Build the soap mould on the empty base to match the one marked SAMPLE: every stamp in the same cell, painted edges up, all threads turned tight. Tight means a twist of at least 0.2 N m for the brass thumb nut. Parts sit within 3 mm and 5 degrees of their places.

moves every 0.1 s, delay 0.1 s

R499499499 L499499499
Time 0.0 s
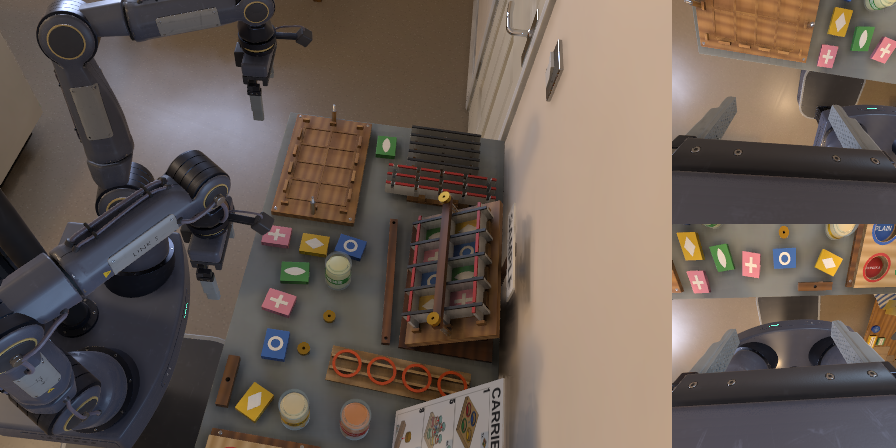C556 R449731389500600500488500401110e394671333 L462728485500600500488500401110e386675469

B501503500
B502511500
B504522500
B506533500
B509542500
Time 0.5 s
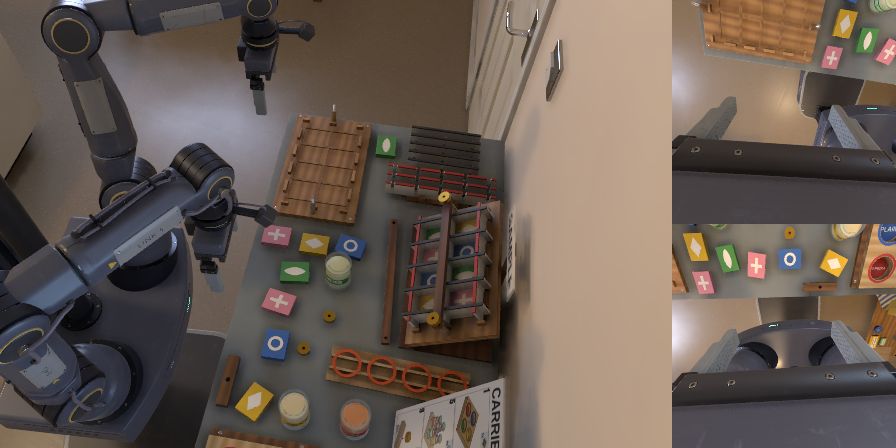C556 R451731394500600500488500401110e395671338 L464728491500600500488500401110e387675474

B510551499
B512559499
R499500502 B512563499
B513566500
B513568500
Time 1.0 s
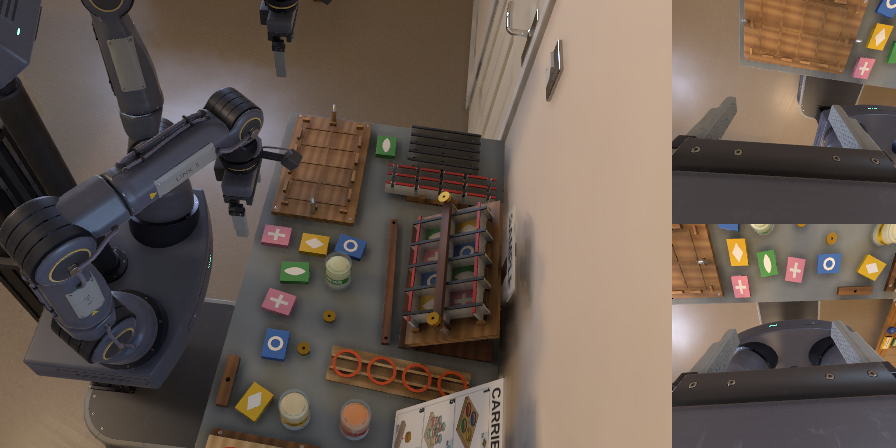C556 R460731422500600500488500401110e404671364 L473728519500600500488500401110e396675500

B513568500
B513565499
B512560499
B511554500
B509547500
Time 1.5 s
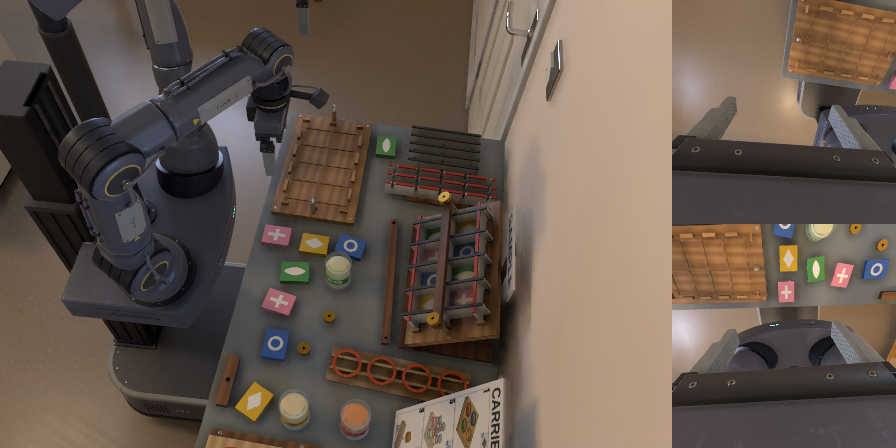C556 R471731455500600500488500401110e414671397 L484728552500600500488500401110e407675533

B507537500
B505529499
B503518500
hold
hold
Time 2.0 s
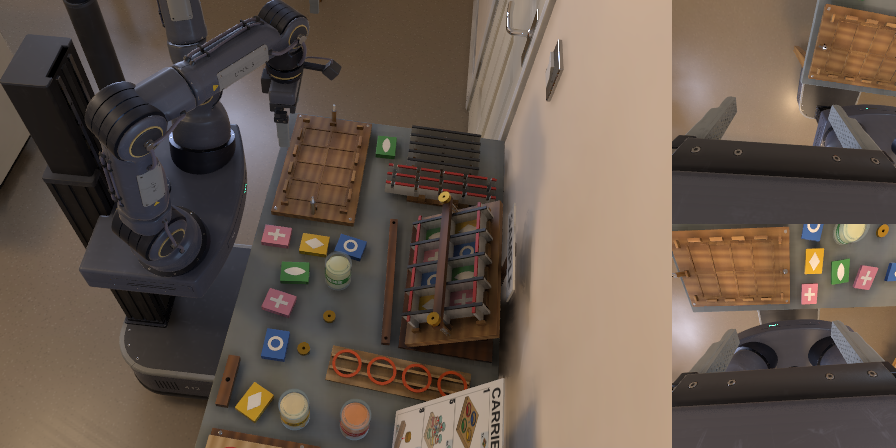C556 R475731471500600500488500401110e420671415 L489728567500600500488500401110e412675551

hold
hold
hold
hold
hold
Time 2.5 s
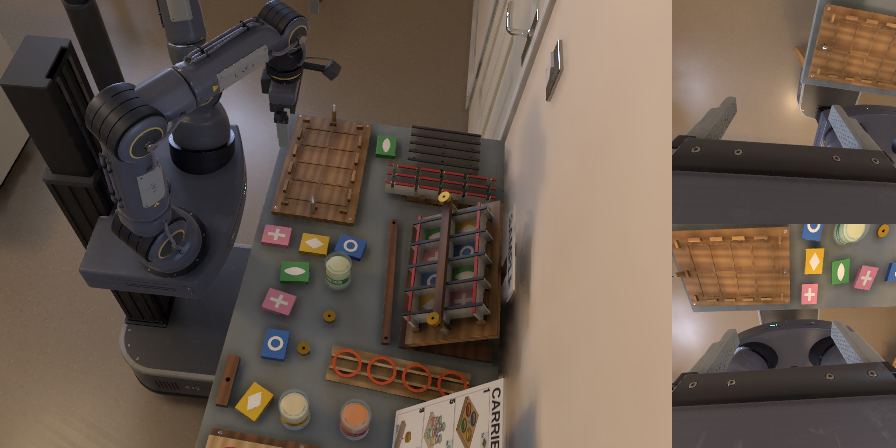C556 R475731470500600500488500401110e420671415 L489728567500600500488500401110e412675551

R501510495500500500460 L500508504500506500460
R503522490500501500460 L501519511500514500460
R507535484500501500460 L503531519500522500460
R508543481500501500465 L503538523500528500500
R509549479500501500500 L504542526500531499469
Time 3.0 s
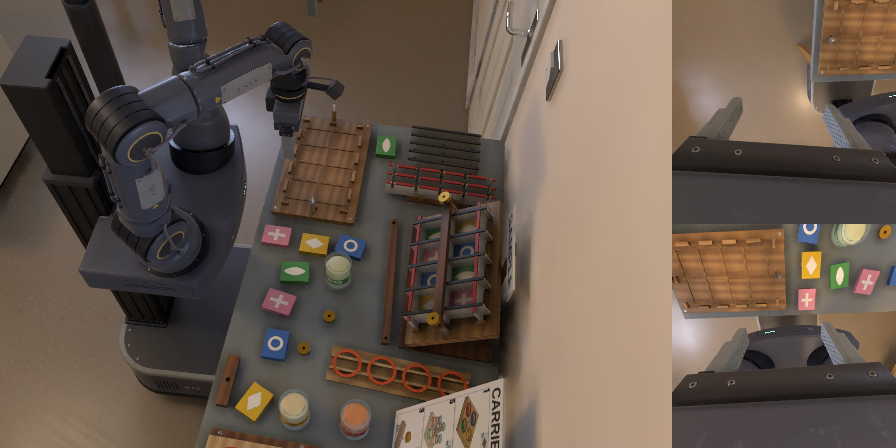C556 R477741466499600500487500401079e420672414 L490738573499600499466499406089e414674551

R510552477500501499500 L504542526501531499500
R510551477501501499500 L503535521501525499500
R509552477501502499500 L502527516501519500500
R510552477 L500514509500511500500
R510551478500501500500
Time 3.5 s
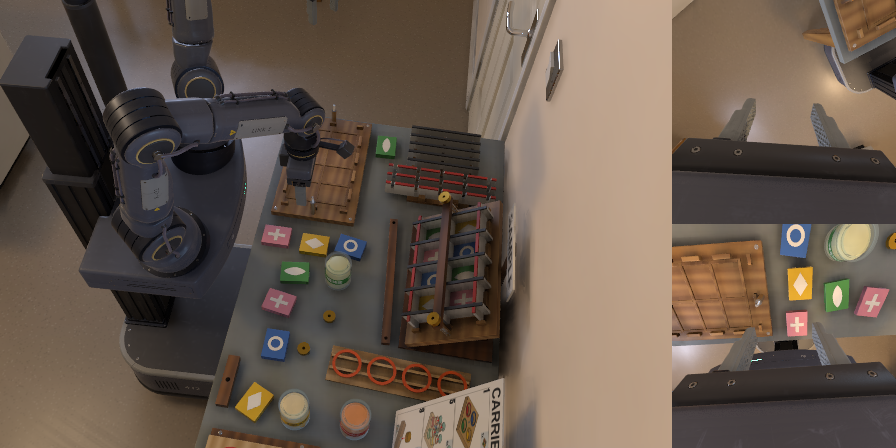C556 R483769454500600500484500401065e426673414 L492756584499600500428499430065e423675553

R508550479500501500500
R507547482 L499499499
R504537489500501499500 L499499499
R502527493
R500514497500501499500
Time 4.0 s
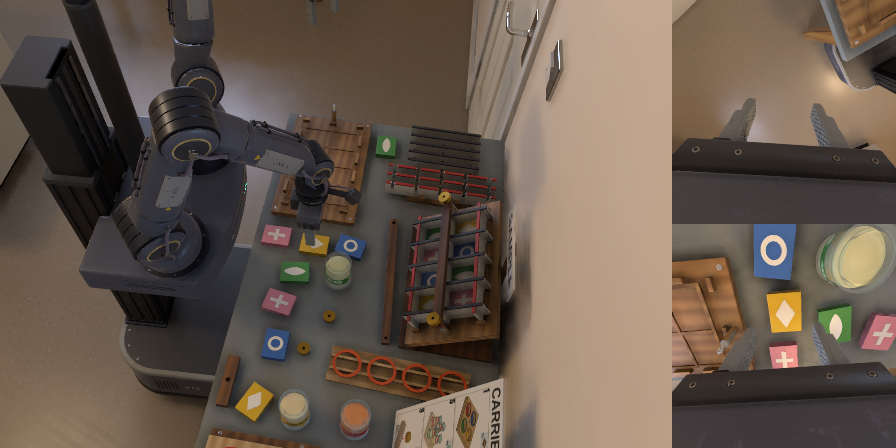C556 R487793446500600500483500401065e439676419 L492757584500600500427500431065e424675553

R499505499
hold
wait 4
R499498499 L498498499
hold
hold
